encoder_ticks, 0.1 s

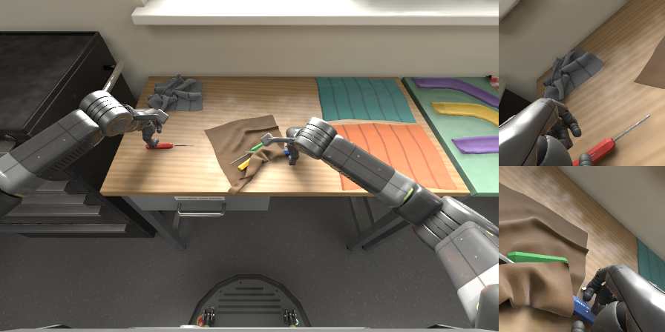R joints 46 31 -56 102 21 -79 56, 522 -127 780, 0 0 -100, 100 -1 0, 16, tips 17 25 107, 17 69 108, 6 44 74, -10 40 66, -21 39 59. L joints 52 52 -55 100 42 -66 43, 550 280 825, 0 0 -100, -100 0 0, 13, tips 18 -27 107, 17 -67 108, 6 -43 74, -10 -40 66, -21 -40 59. Torso joints 261. Base. Head 0 52. Camera 100 1 1338, 56 0 -83, 0 -100 0
2572,2404,1407,3212,2292,1147,2680,16,17,25,107,17,69,108,6,44,74,-10,40,66,-21,39,59,2645,2639,1427,3183,2522,1295,2542,13,18,-27,107,17,-67,108,6,-43,74,-10,-40,66,-21,-40,59,261,0,0,2048,2048,2639

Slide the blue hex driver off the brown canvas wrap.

2570,2404,1406,3209,2290,1151,2679,16,17,25,107,17,70,108,6,44,74,-10,40,66,-21,39,60,2645,2639,1427,3183,2523,1295,2542,13,18,-27,107,17,-66,108,6,-43,74,-10,-40,66,-21,-40,60,261,0,0,2048,2047,2639
